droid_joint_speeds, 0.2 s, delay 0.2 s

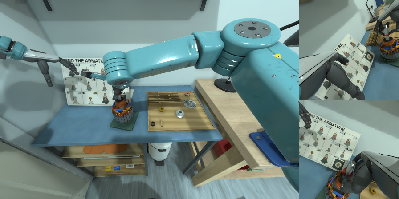R joints 120 9 -103 98 65 -75 122, 556 49 1016, 14 32 -94, 94 -34 2, 17, tips 17 24 107, 18 68 108, 6 44 67. L joints 103 33 -63 38 101 -83 -39, 667 290 1066, -5 -14 -99, -68 73 -7, 96, tips 15 12 123, 21 -106 124, 4 -106 125. Torso joints 244. Base. Head -12 42. Camera 176 -17 1305, 73 -15 -67, -21 -98 0

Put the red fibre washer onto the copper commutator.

[-0.09, -0.01, -0.05, 0.02, -0.11, 0.02, 0.07, 0.86, 0.000, 0.000, 0.000, 0.000, 0.000, 0.000, 0.000, 0.000, 0.000, 0.00, 0.01, 0.00, 0.02, 0.00, 0.00, 0.01, 0.00, 0.000, 0.000, 0.000, 0.000, 0.000, 0.000, 0.000, 0.000, 0.000, 0.000, 0.000, 0.000, 0.00, 0.00, 0.00]
